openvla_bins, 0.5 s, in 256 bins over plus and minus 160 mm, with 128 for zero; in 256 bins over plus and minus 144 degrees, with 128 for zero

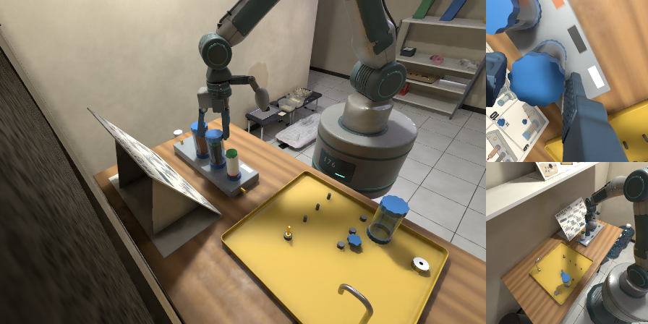R -61 -87 750, 4 77 64, 100 1 -7, 63. Base. Camera 569, -4 -77 -64

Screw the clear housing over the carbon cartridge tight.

114 115 144 125 85 93 178 128 128 128
